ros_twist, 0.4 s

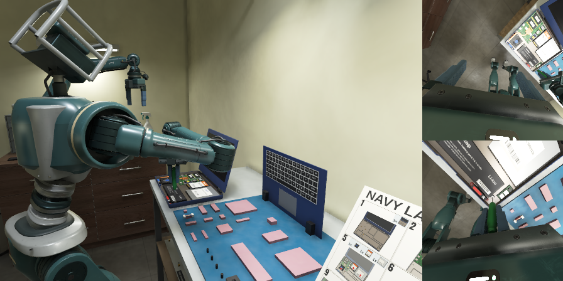R 369 -122 115, 0 0 -100, 54 -84 0, 17. L 471 249 407, 0 0 -100, 0 -100 0, 110. Base. Camera -288 -838 490, 76 61 -21, 62 -78 -1

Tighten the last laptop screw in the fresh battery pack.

right_twist: {linear: {x: 0.000, y: 0.003, z: 0.000}, angular: {x: 0.01, y: 0.00, z: -2.24}}
right_gripper: {position: 0.000}
left_twist: {linear: {x: 0.000, y: 0.000, z: 0.000}, angular: {x: 0.00, y: 0.00, z: 0.00}}
left_gripper: {position: 0.110}
cmd_vel: {linear: {x: 0.000, y: 0.000}, angular: {z: 0.000}}
